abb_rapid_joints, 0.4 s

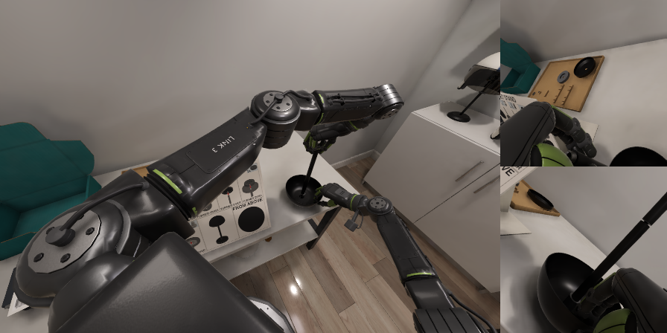R joints 47 5 -49 46 92 -47 -72, 572 68 50, 9 35 -93, 25 90 37, 0, tips 14 38 124, 23 51 124, 7 52 126, -10 43 56, -22 41 51. L joints 94 0 -102 38 78 -116 139, 591 143 271, 0 0 -100, 30 -96 0, 7, tips 16 -35 123, 23 -55 123, 6 -60 124, -10 -40 63, -21 -39 57. Torso joints 464. Base. Head 37 46. Camera 90 48 674, 55 41 -73, 60 -80 0
T_ROB_R: MoveAbsJ [47.4,4.6,-49.3,45.8,92.0,-47.3,-71.6], vmax, fine, tool0;
T_ROB_R: g_MoveTo 0.0;
T_ROB_R: Set_thumb [14.2,38.0,124.4];
T_ROB_R: Set_index [23.1,50.6,124.0];
T_ROB_R: Set_middle [6.5,52.3,125.8];
T_ROB_R: Set_ring [-10.3,42.8,56.2];
T_ROB_R: Set_little [-21.9,41.4,51.1];
T_ROB_L: MoveAbsJ [94.3,-0.2,-101.6,37.5,78.5,-115.7,139.5], vmax, fine, tool0;
T_ROB_L: g_MoveTo 7.3;
T_ROB_L: Set_thumb [15.9,-34.9,123.1];
T_ROB_L: Set_index [23.1,-54.8,123.5];
T_ROB_L: Set_middle [6.0,-59.6,124.3];
T_ROB_L: Set_ring [-10.1,-40.4,62.7];
T_ROB_L: Set_little [-21.0,-39.2,56.8];
Set_torso [464.4];
Set_base [0.0,0.0,0.0];
Set_head [36.9,46.4];

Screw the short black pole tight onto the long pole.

T_ROB_R: g_MoveTo 0.5;
T_ROB_R: Set_thumb [15.5,49.0,120.3];
T_ROB_R: Set_index [21.0,43.8,120.7];
T_ROB_R: Set_middle [5.7,47.0,123.3];
T_ROB_R: Set_ring [-10.6,42.3,55.7];
T_ROB_R: Set_little [-21.5,41.3,51.0];
T_ROB_L: MoveAbsJ [99.3,13.1,-105.3,69.1,72.5,-102.3,124.0], vmax, fine, tool0;
T_ROB_L: g_MoveTo 0.0;
T_ROB_L: Set_thumb [15.3,-44.6,120.1];
T_ROB_L: Set_index [22.6,-53.3,123.2];
T_ROB_L: Set_middle [5.8,-52.6,122.3];
T_ROB_L: Set_ring [-10.1,-40.9,58.2];
T_ROB_L: Set_little [-20.8,-39.7,53.6];
